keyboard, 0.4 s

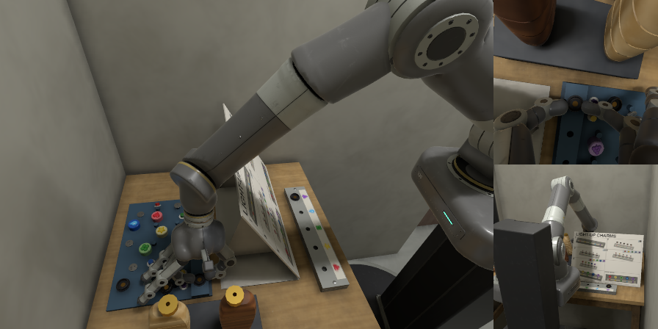R -87 610 306, -4 97 -23, -96 -10 -26, 21, tips 0 -25 156, 30 121 160, 0 20 159, -30 117 164. Base. Camera 1451, 3 64 77, 100 -4 0

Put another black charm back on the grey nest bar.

> r19 x16 thumb 0 4 0 index 0 -10 7 middle 0 -4 0 ring 0 -5 6
